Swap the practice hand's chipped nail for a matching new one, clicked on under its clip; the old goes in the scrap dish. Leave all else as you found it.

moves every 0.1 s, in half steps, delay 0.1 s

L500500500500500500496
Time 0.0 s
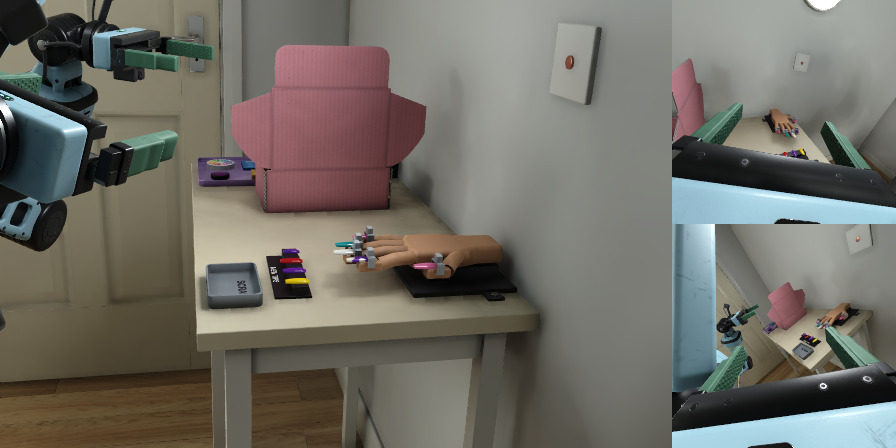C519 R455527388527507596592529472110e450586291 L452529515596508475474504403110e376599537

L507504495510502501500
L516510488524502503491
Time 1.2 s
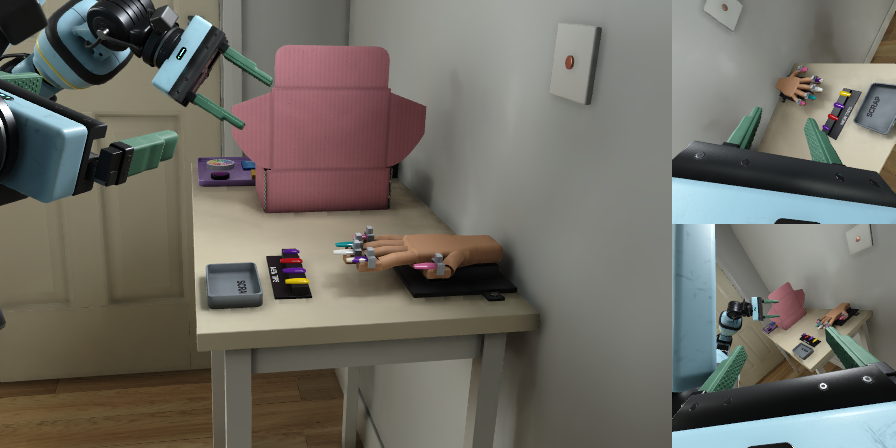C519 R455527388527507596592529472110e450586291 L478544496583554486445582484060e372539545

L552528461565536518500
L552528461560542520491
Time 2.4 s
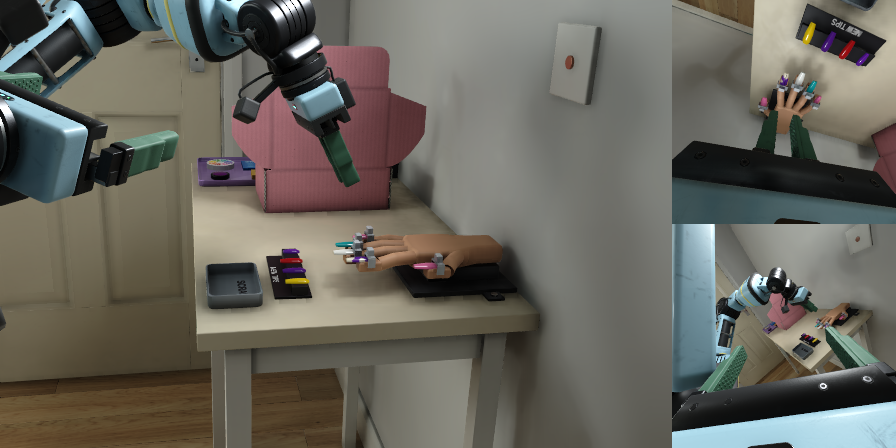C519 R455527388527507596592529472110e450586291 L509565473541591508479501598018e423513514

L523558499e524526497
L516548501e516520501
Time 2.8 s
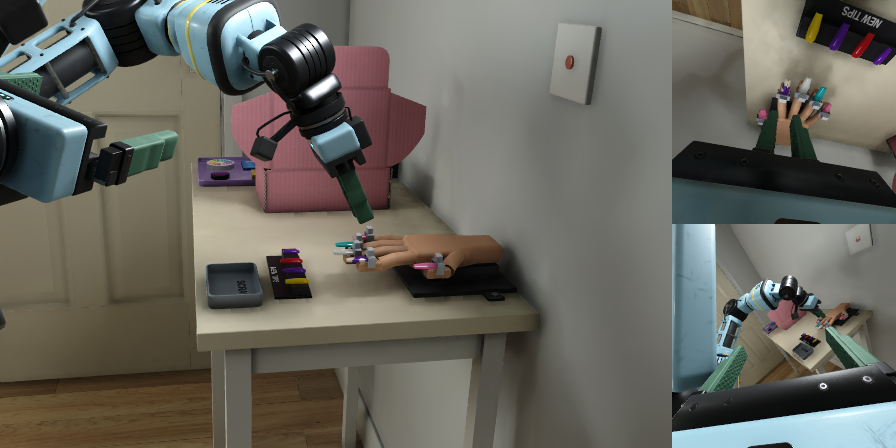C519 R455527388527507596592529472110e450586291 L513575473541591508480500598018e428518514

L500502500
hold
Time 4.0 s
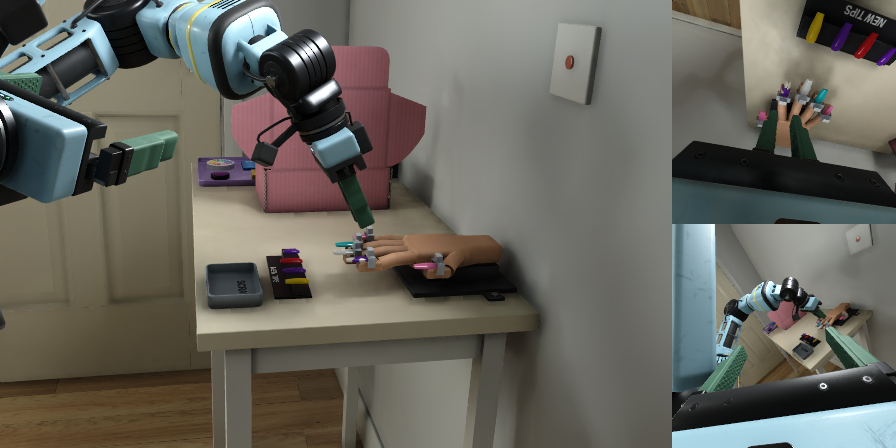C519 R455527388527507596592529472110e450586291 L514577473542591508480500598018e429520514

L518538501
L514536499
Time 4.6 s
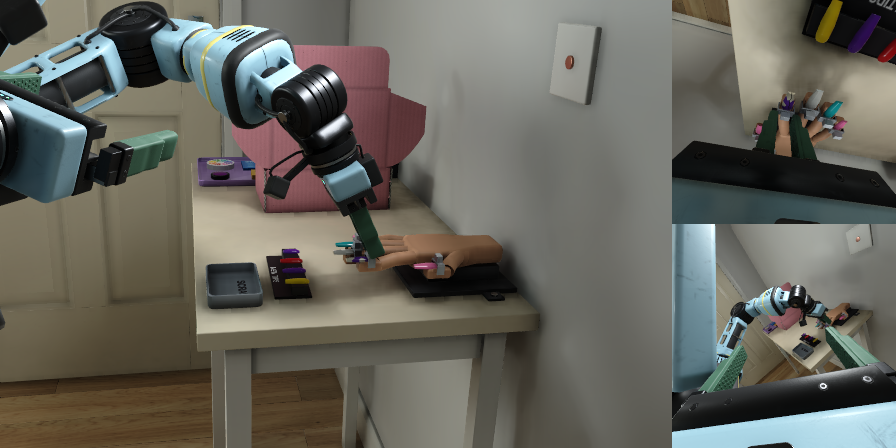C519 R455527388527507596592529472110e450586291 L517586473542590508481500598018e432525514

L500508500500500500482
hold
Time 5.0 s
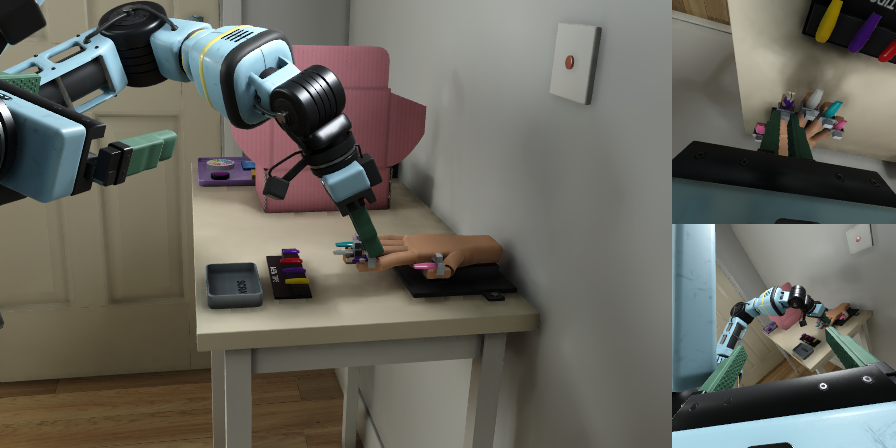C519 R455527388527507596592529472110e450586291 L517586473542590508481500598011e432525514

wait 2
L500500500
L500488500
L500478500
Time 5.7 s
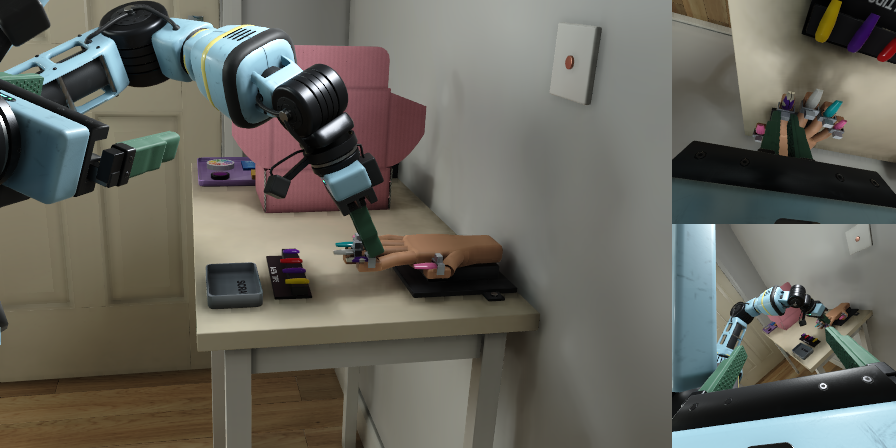C519 R455527388527507596592529472110e450586291 L517583473542590508481500598011e431523514

L499480499
L500490500
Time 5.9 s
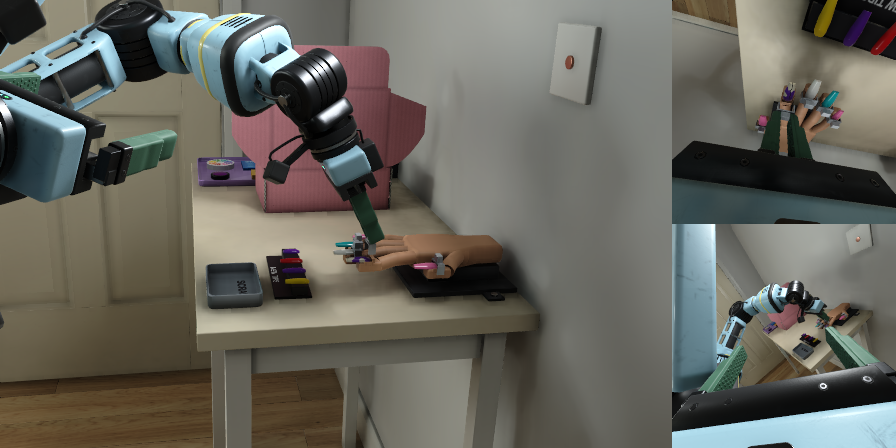C519 R455527388527507596592529472110e450586291 L517580473542591508482500598011e431522513

L500496500
hold
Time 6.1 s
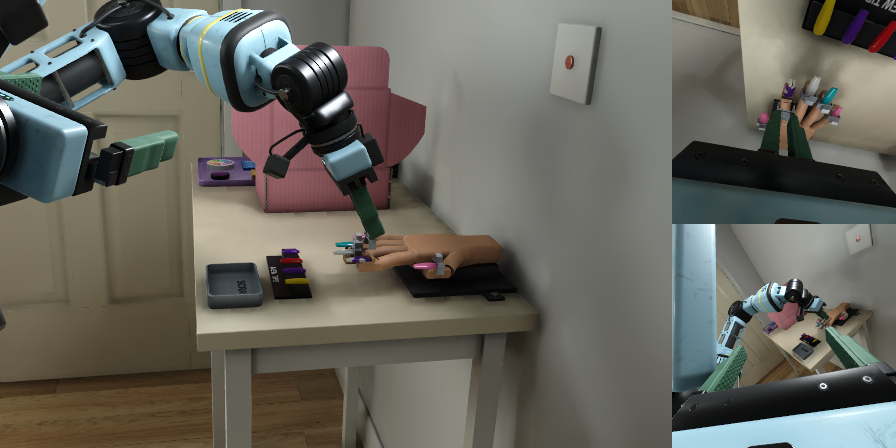C519 R455527388527507596592529472110e450586291 L517579473541591508482500598011e431522513

hold
L487504488
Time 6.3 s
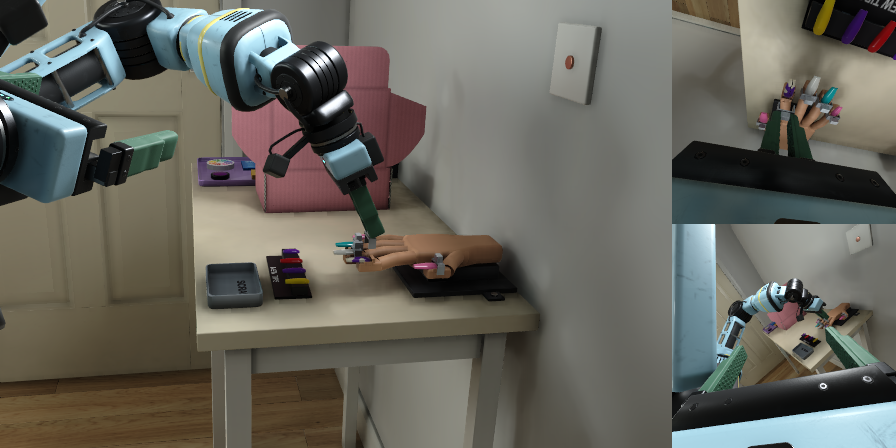C519 R455527388527507596592529472110e450586291 L517579473541591508481500598011e431522513

L471510476
L456518462e492496506
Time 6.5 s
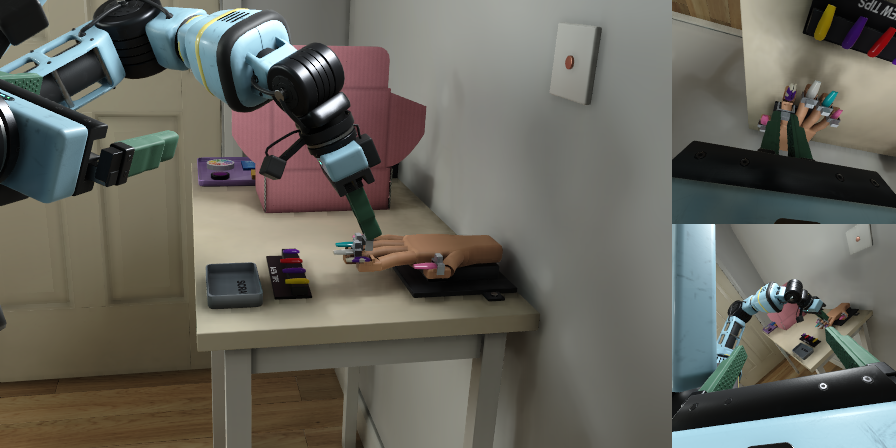C519 R455527388527507596592529472110e450586291 L514580470542591508481500598011e430521514

L448526456e497504506
L457540464500500500500e505520510
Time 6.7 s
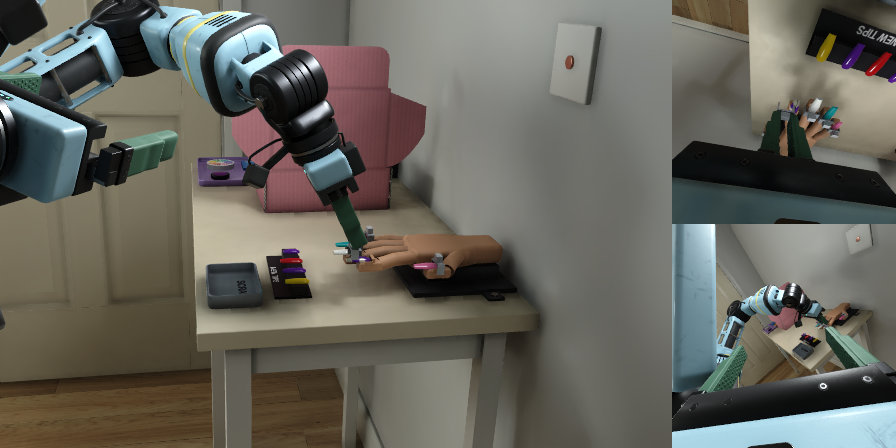C519 R455527388527507596592529472110e450586291 L508583465542591508481500598011e430521514

L472550474e510530509
L485550487500500500500
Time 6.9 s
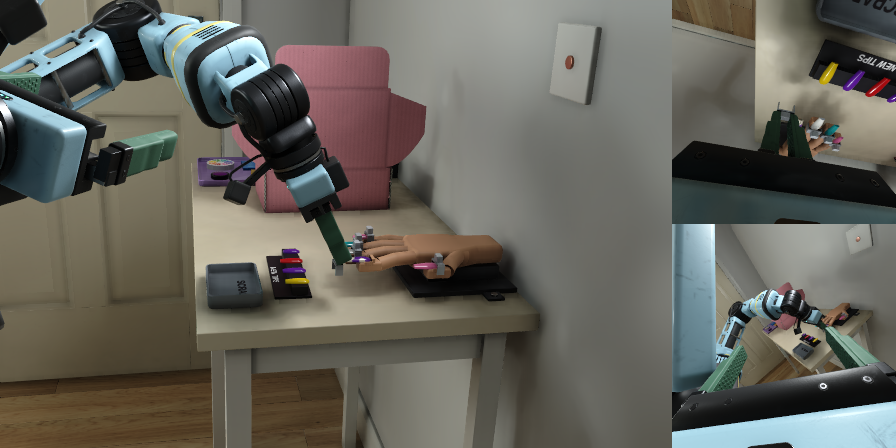C519 R455527388527507596592529472110e450586291 L505588462542590508482500598011e431524515

L493540493
L496522496
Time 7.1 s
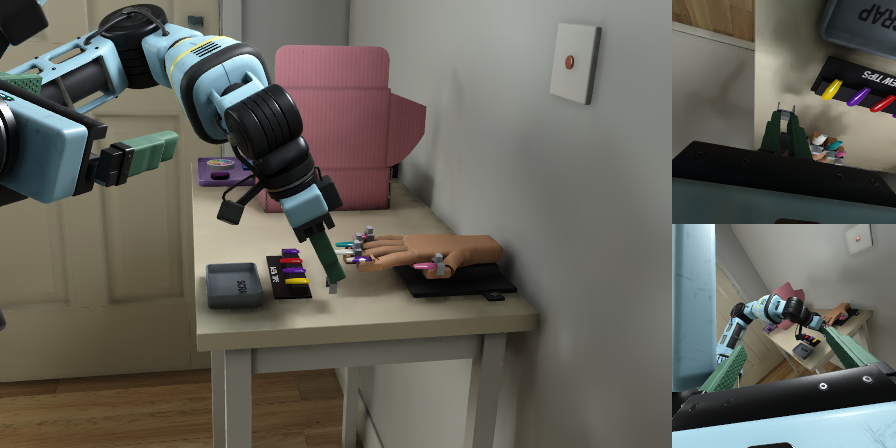C519 R455527388527507596592529472110e450586291 L504593462542590508481500598011e432526515

hold
hold
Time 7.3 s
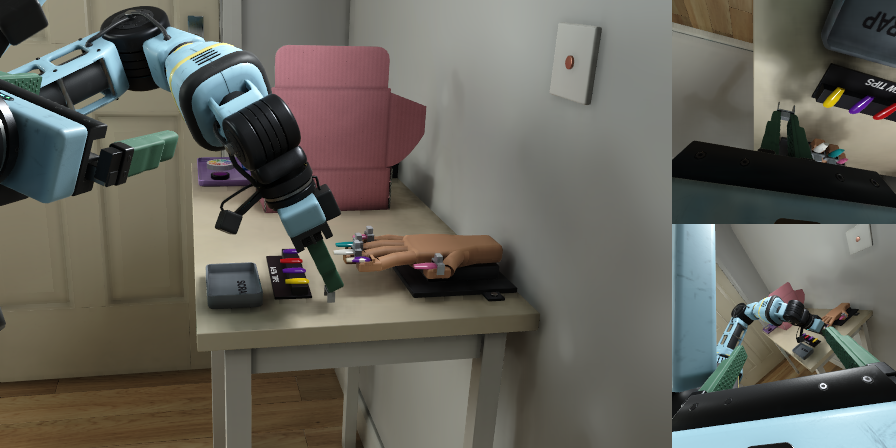C519 R455527388527507596592529472110e450586291 L504594461542590508481500598011e432526515

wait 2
L500506500
L500512500
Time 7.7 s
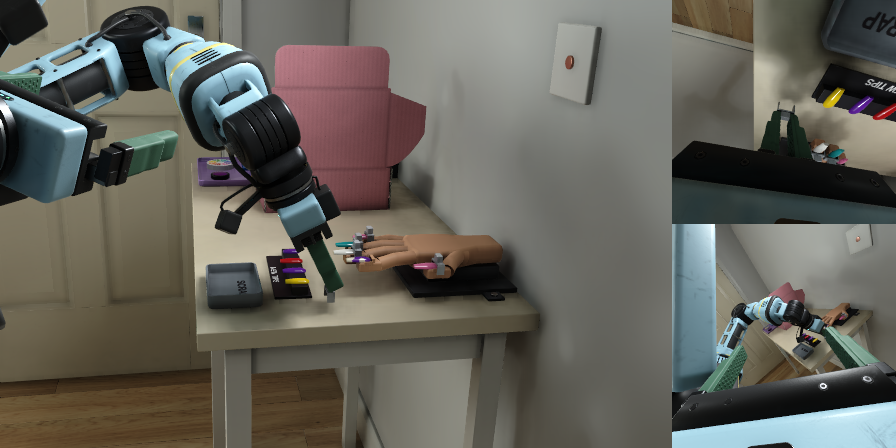C519 R455527388527507596592529472110e450586291 L504594461542590508481500598011e432526515

L500516500
L500514500500500500510
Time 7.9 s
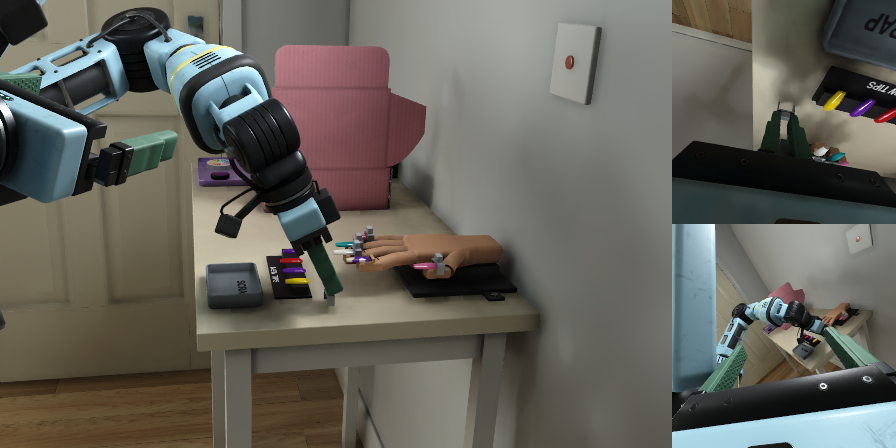C519 R455527388527507596592529472110e450586291 L504596461542590508481500598011e432527515

L500508500500500500509
hold
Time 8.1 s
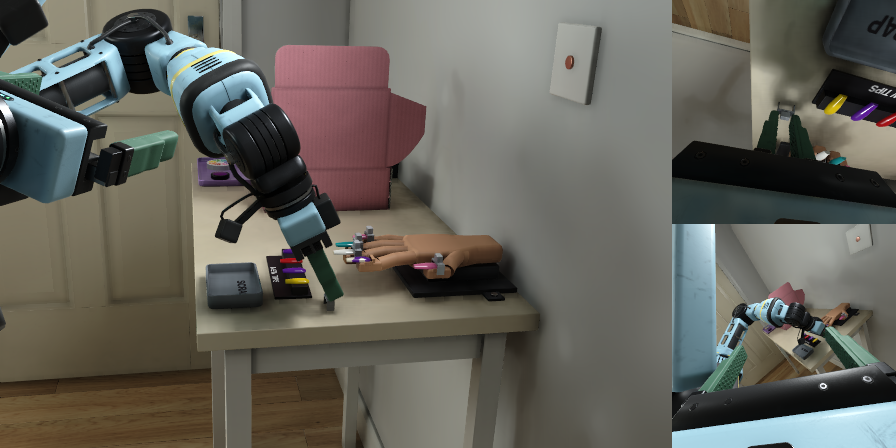C519 R455527388527507596592529472110e450586291 L504597461542590508481500598020e433527515

hold
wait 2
L500488503
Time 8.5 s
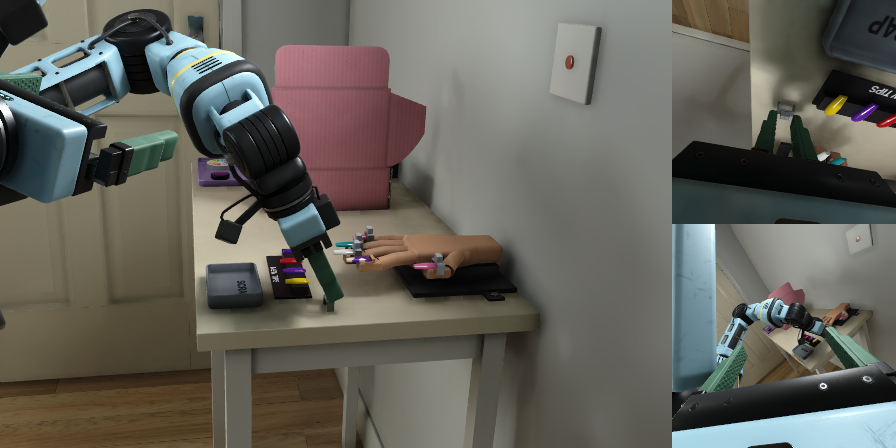C519 R455527388527507596592529472110e450586291 L504597461542590508481500598020e433527515

L500476506500500500497
L496474516
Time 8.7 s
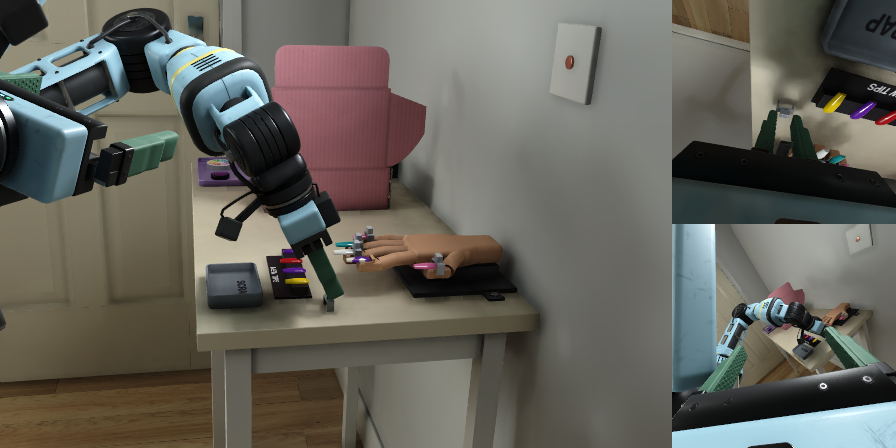C519 R455527388527507596592529472110e450586291 L504594462542590508482500598018e432526515

L494482527500500500497
L495490536e479508526
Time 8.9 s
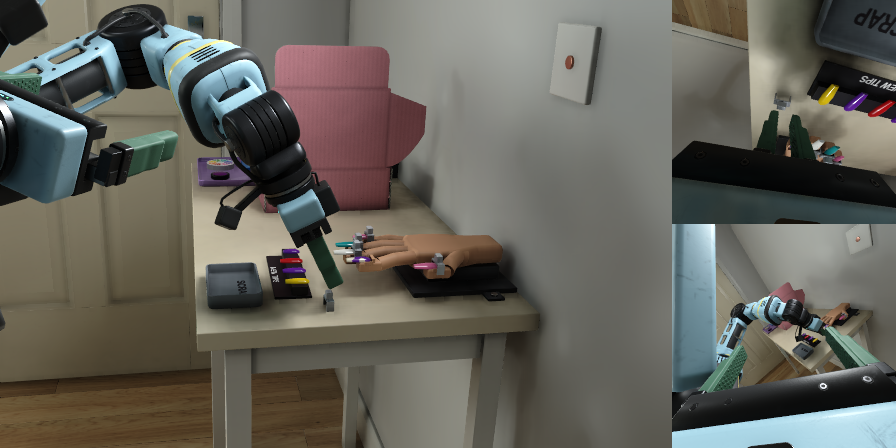C519 R455527388527507596592529472110e450586291 L503592465542590508481500598015e430526517

L500492535
L512496525
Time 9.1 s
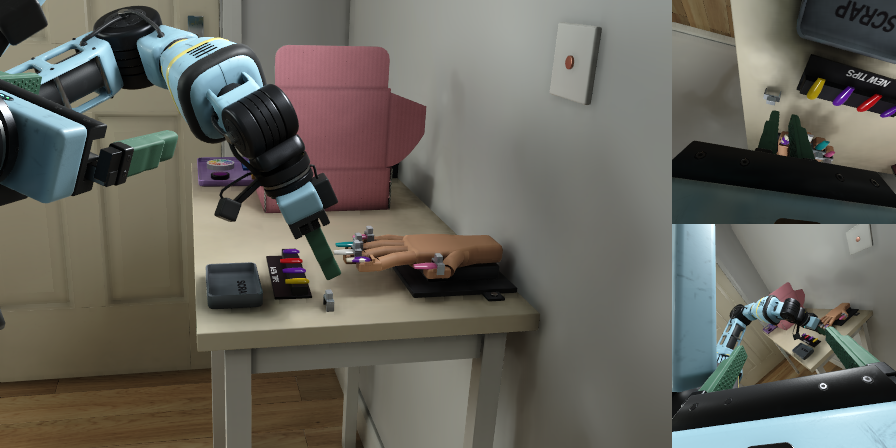C519 R455527388527507596592529472110e450586291 L503591469542591508481500598015e428527520

L525498514
L526500507
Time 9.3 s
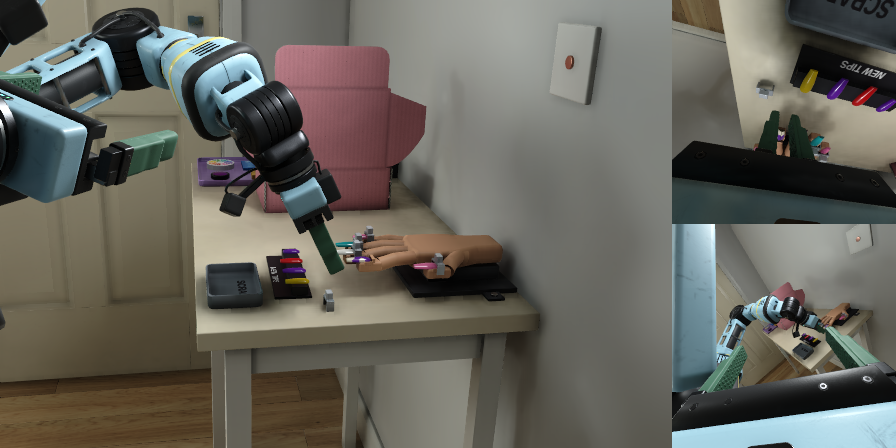C519 R455527388527507596592529472110e450586291 L505591470542590508482500598015e428527520

L520500505
L511500502
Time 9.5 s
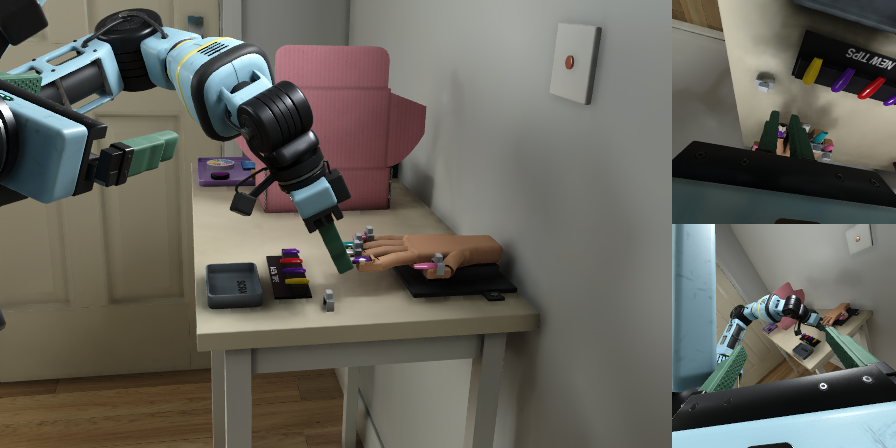C519 R455527388527507596592529472110e450586291 L508591471542591508482500598015e429527519

hold
hold
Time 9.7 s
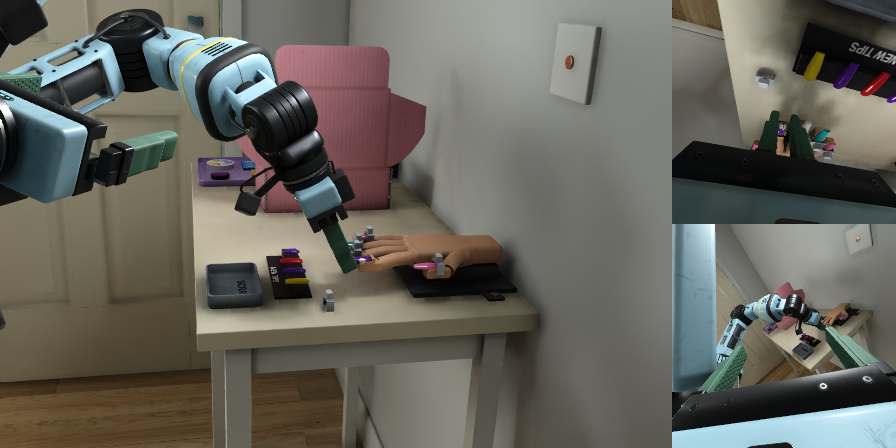C519 R455527388527507596592529472110e450586291 L508591471542591508482500598015e429527519

L500500500500500500485
hold
hold
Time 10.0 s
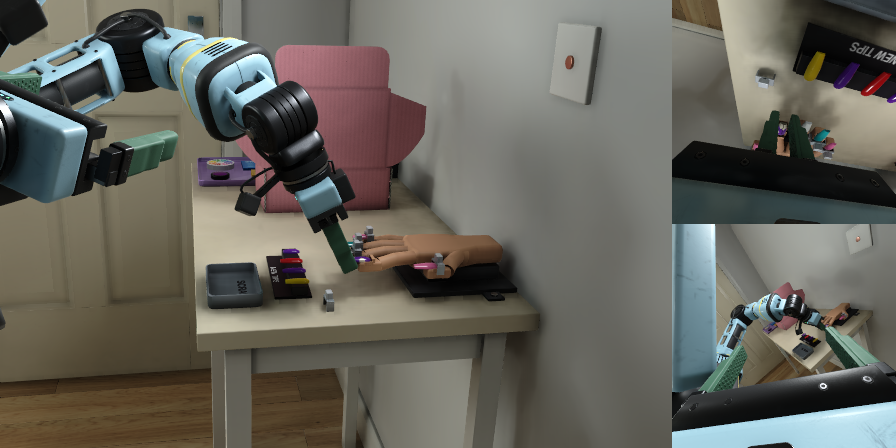C519 R455527388527507596592529472110e450586291 L508591471542591508482500598011e429527519

hold
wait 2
L500488500
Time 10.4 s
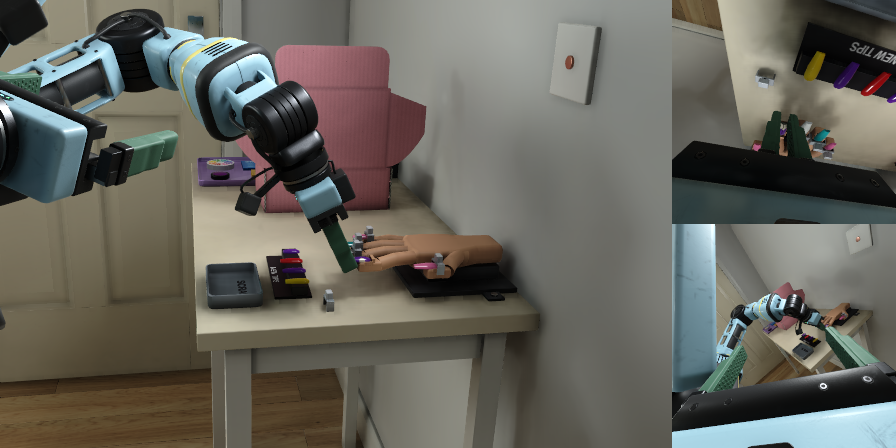C519 R455527388527507596592529472110e450586291 L508591471542591508482500598010e429527519

L500474500
L500460500
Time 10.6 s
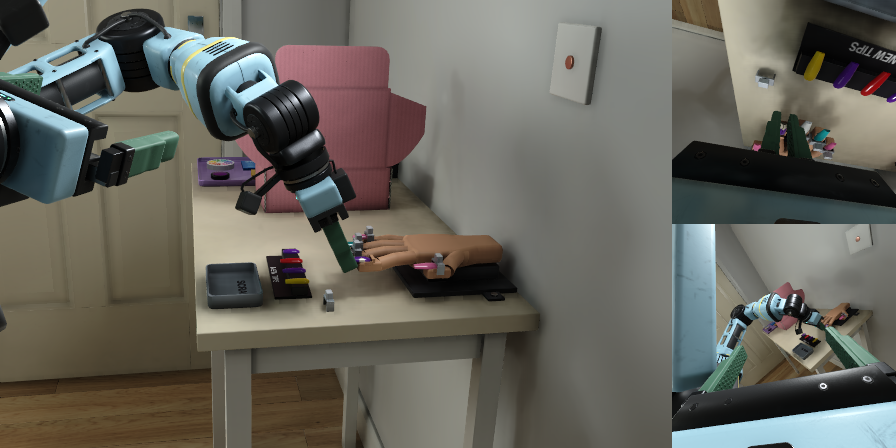C519 R455527388527507596592529472110e450586291 L509589471541591508482500598010e429526518

L497466500
L500482500
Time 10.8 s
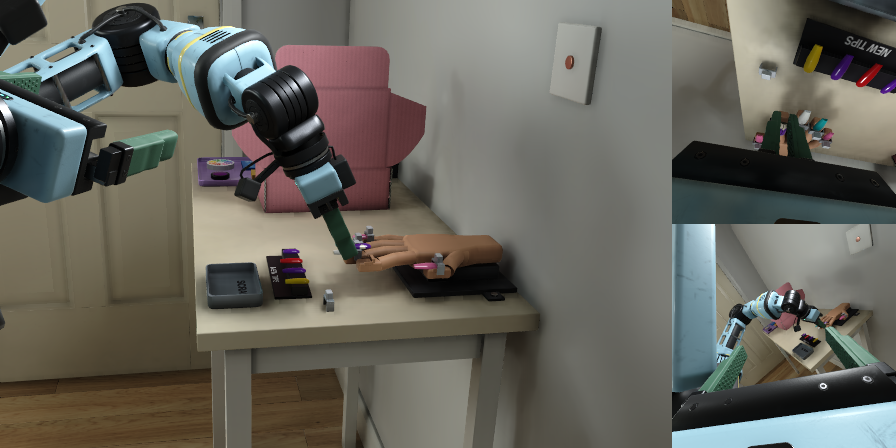C519 R455527388527507596592529472110e450586291 L508585471542590508482500598010e428525518

hold
hold
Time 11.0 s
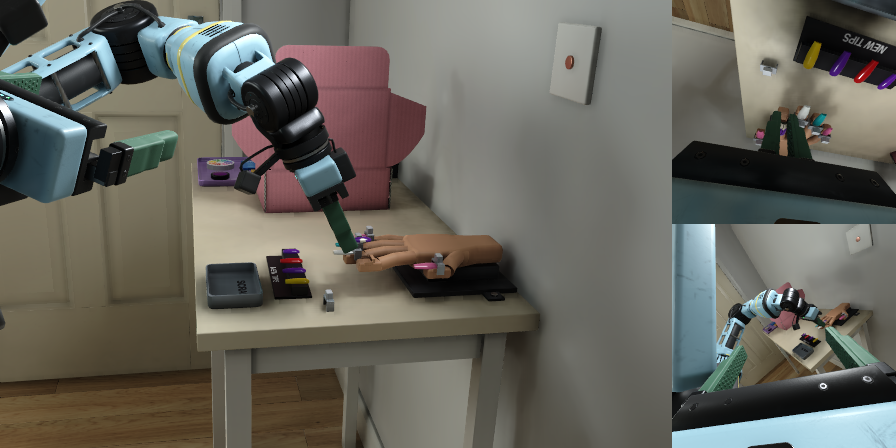C519 R455527388527507596592529472110e450586291 L508584471542591508481500598010e428524518

hold
L484492499500500503500
L465484500499502504500e482500516
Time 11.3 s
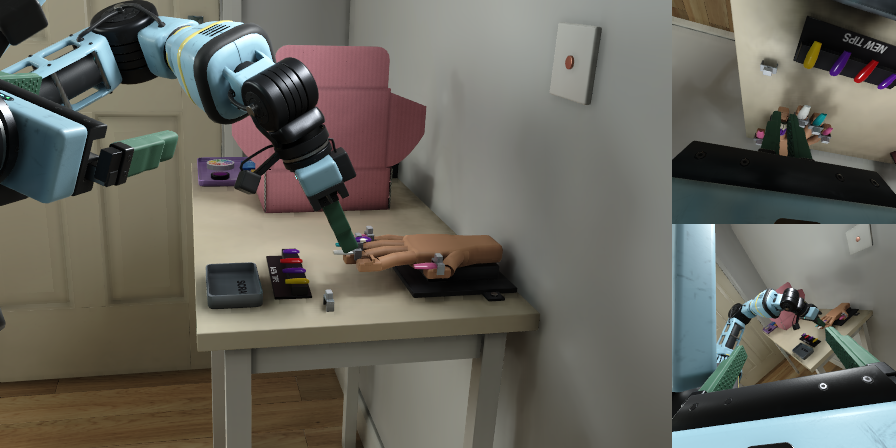C519 R455527388527507596592529472110e450586291 L508584471541591508481500598010e427524518

L436492502497502506500
L412510504498502509500
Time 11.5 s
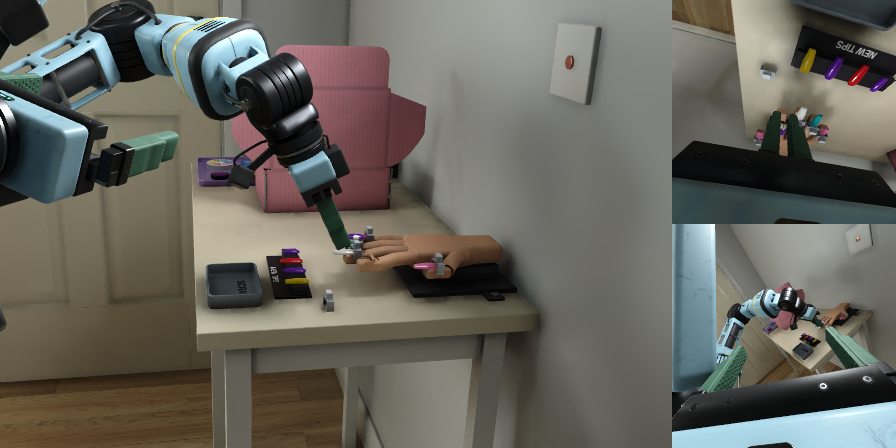C519 R455527388527507596592529472110e450586291 L503582471540591507482500598010e424524522

L400520503499502510500
L395522502499500510500
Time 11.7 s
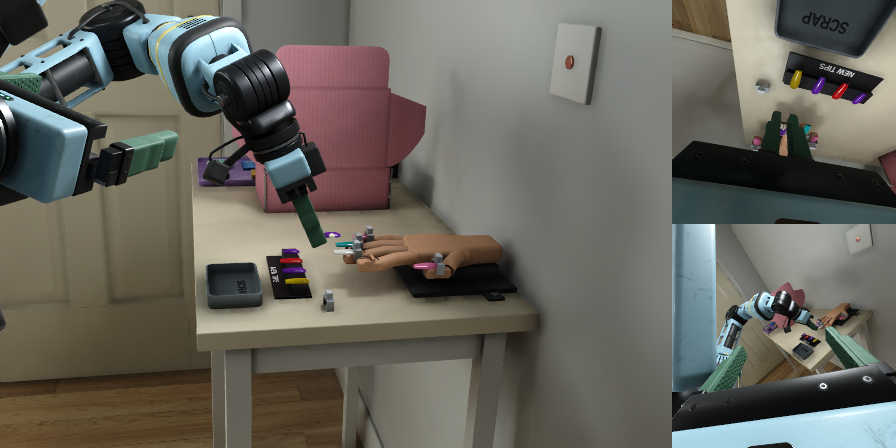C519 R455527388527507596592529473110e450586291 L493584472537593506483500599010e418524526

L398526502498500511500e456516536
L408530503498502511500e462522533
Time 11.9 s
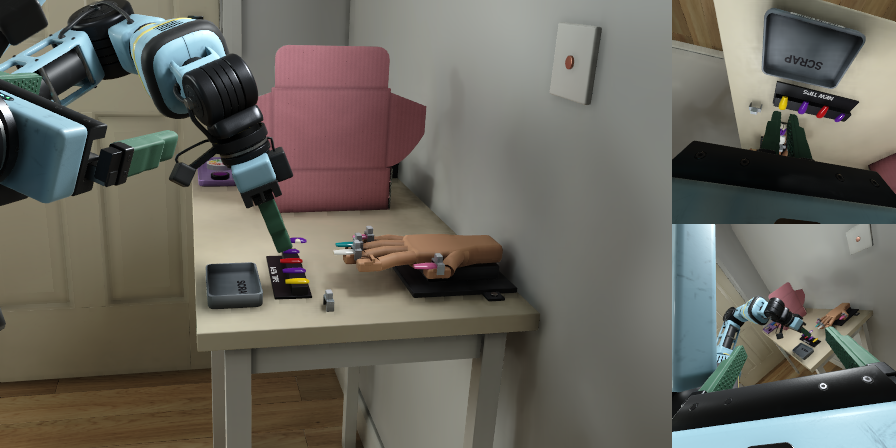C519 R455527388527507596592529473110e450586291 L481586472534594506483500599010e413526530

L429528503e471518523
L453520501500500506500
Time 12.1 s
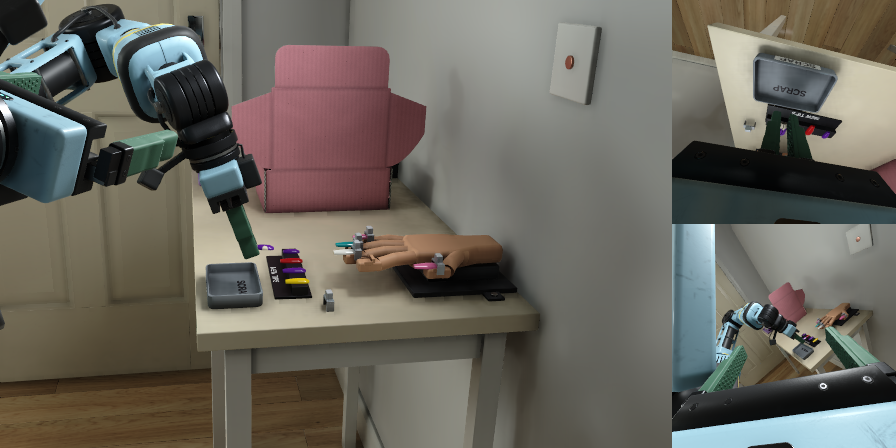C519 R455527388527507596592529473110e450586291 L472589472531595505484500599010e410528533

L476510500
hold
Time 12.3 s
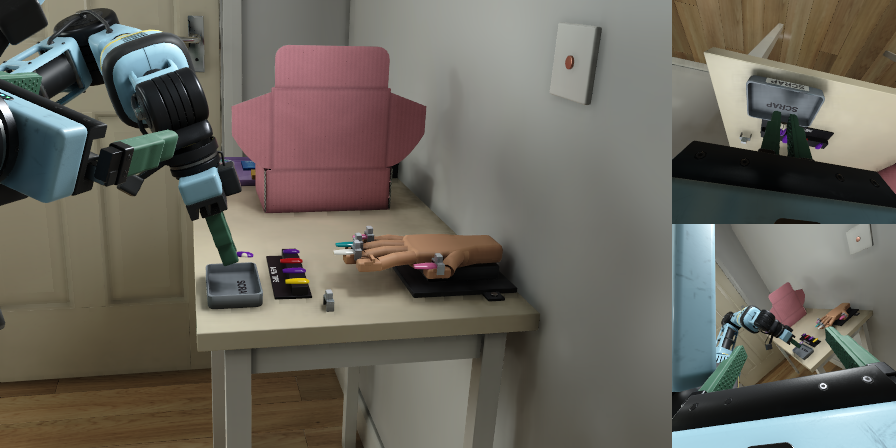C519 R455527388527507596592529472110e450586291 L468591472529595505484500599010e409528534

hold
hold
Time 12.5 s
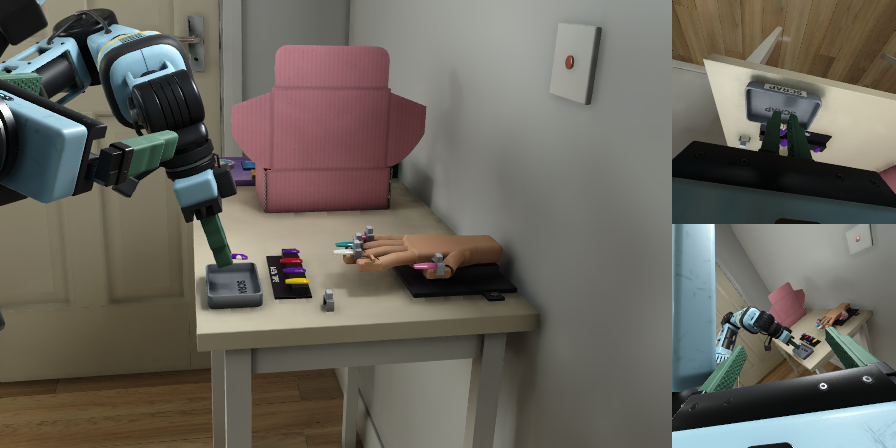C519 R455527388527507596592529472110e450586291 L467591472529596505484500599010e409528534

hold
L500508497
L500518494
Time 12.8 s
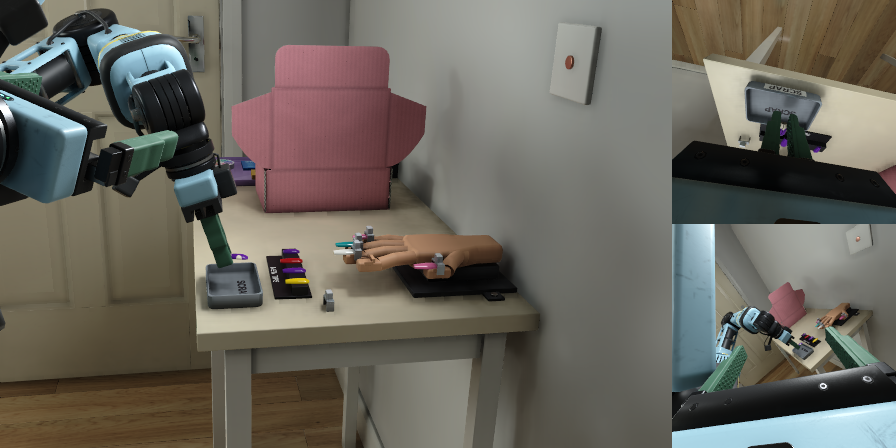C519 R455527388527507596592529472110e450586291 L467591472529596505484500599010e409528533

L500528494
L501530496
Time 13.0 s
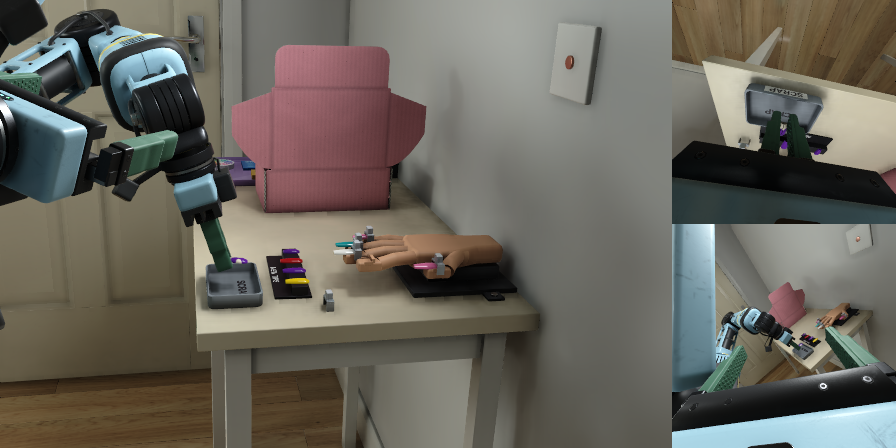C519 R455527388527507596592529472110e450586291 L467594471529596505484500599010e410529533

L500526497
L500520500500500500510
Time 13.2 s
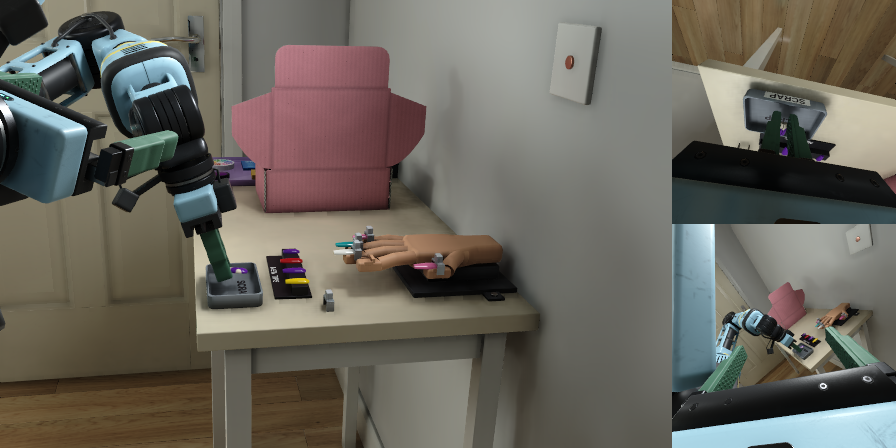C519 R455527388527507596592529472110e450586291 L467597471529596505484500599010e411530533

L500512500500500500508
hold
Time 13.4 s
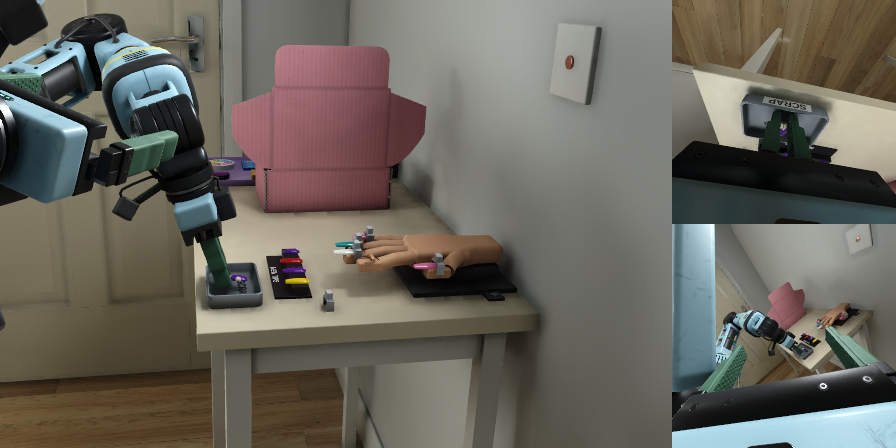C519 R455527388527507596592529472110e450586291 L467599471529596505484500599017e412530533

hold
hold
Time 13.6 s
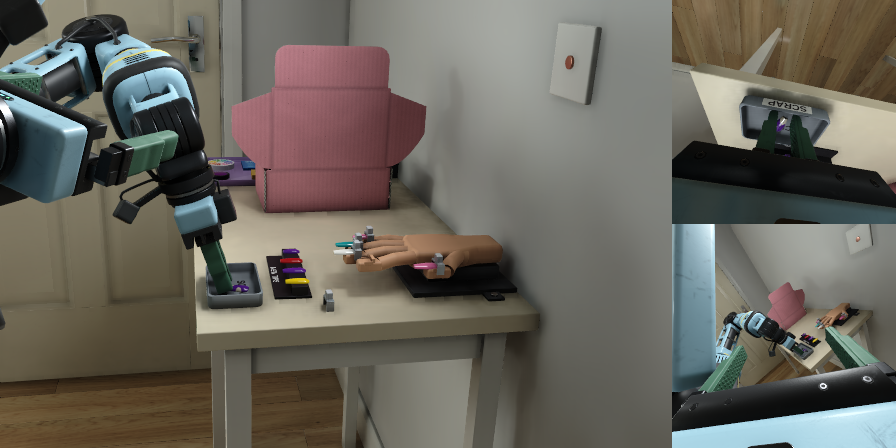C519 R455527388527507596592529472110e450586291 L467599471529596505484500599018e412530533

hold
L500490500
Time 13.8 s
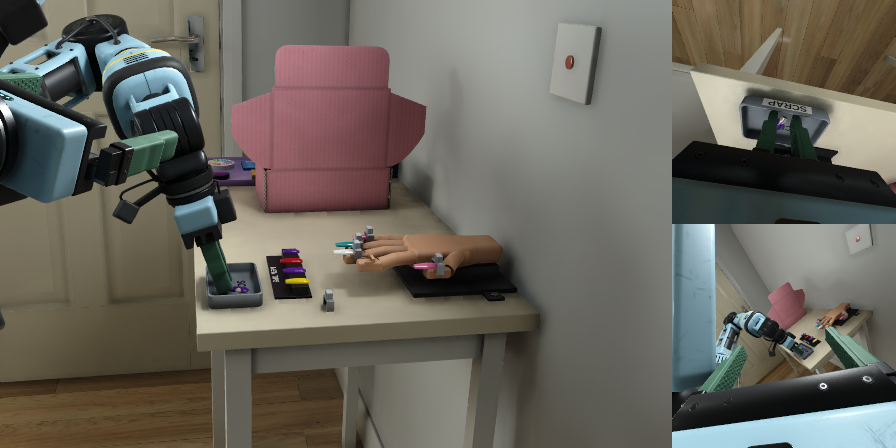C519 R455527388527507596592529472110e450586291 L467599471529596505484500599018e412530533

L500480500
L501468501
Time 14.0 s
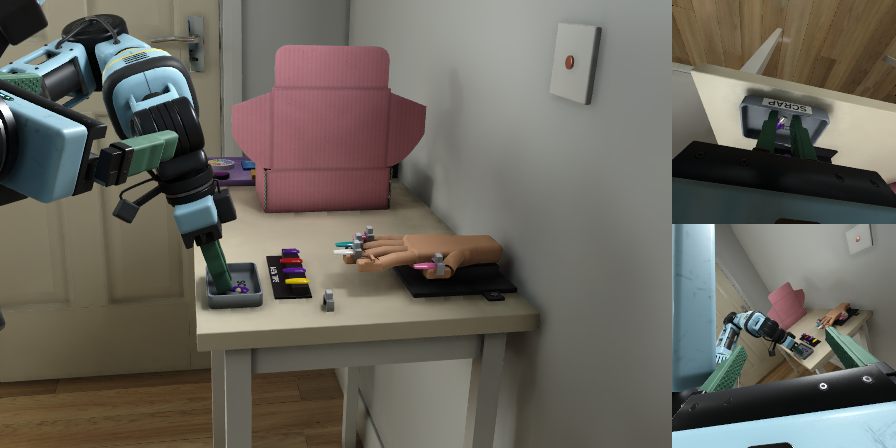C519 R455527388527507596592529472110e450586291 L467598471529596505484500599018e411529533

L504464504499500499506
L528470517500500494500e490500505
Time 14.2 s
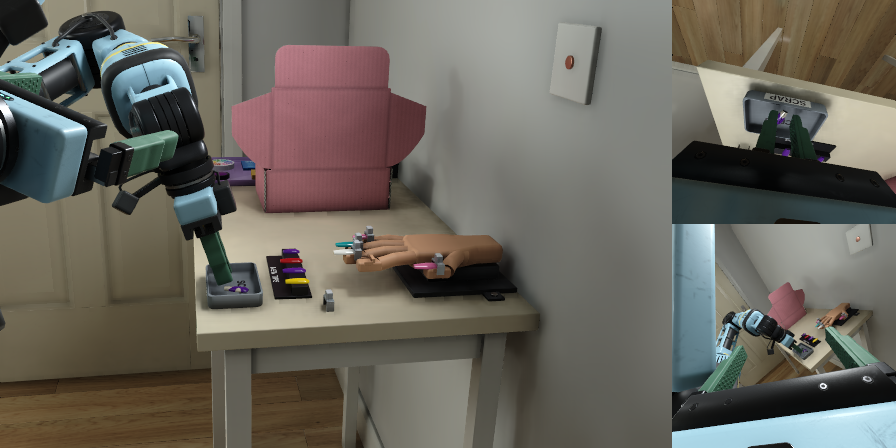C519 R455527388527507596592529472110e450586291 L468594471529596505484500599020e410528533

L551480530502500491505e499508504
L563492535502500489500
